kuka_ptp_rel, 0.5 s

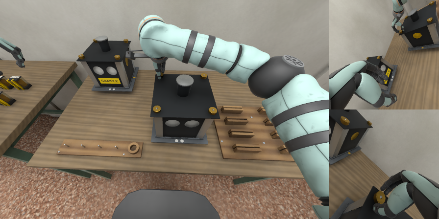R joints 101 26 -65 81 92 -115 118, 588 39 1000, 0 0 -100, 99 -13 0, 30, tips 10 18 104, 16 61 105, 3 59 104. L joints 67 119 -41 101 155 -80 -3, 437 424 1123, 0 0 -100, -82 57 0, 34, tips 13 -16 104, 18 -63 105, 3 -63 105. Torso joints 190. Base. Head 2 42. Camera 175 5 1300, 60 2 -80, 3 -100 0

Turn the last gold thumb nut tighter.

R: PTP_REL {A1 -0.43, A2 6.05, A3 6.39, A4 4.41, A5 2.94, A6 -0.45, A7 -10.12}
R: GRIP(33.9)
R: SET_thumb({thumb_x 0.5, thumb_y 1.5, thumb_z 0.6})
R: SET_index({index_x 0.5, index_y -1.1, index_z 0.4})
R: SET_middle({middle_x -0.4, middle_y -1.3, middle_z 0.7})
L: PTP_REL {A1 0.07, A2 -0.04, A3 0.27, A4 0.11, A5 -0.10, A6 -0.19, A7 0.39}
L: GRIP(33.8)
